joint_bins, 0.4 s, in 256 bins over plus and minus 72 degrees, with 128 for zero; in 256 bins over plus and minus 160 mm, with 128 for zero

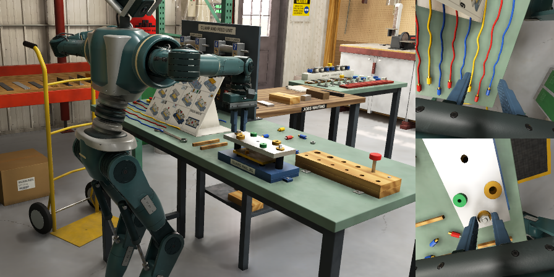R joints 75 114 -79 136 -87 84 117, 229 -426 108, 0 0 -100, -100 8 0, 26. L joints 101 108 -80 139 -77 106 -58, 227 392 181, 0 0 -100, -100 0 0, 50. Torso joints 419. Base. Camera -753 -1573 506, 57 77 -28, 81 -59 3

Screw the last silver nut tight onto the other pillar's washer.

129 128 130 128 130 130 91 60 128 128 128 128 128 128 128 115 129 128 128 128
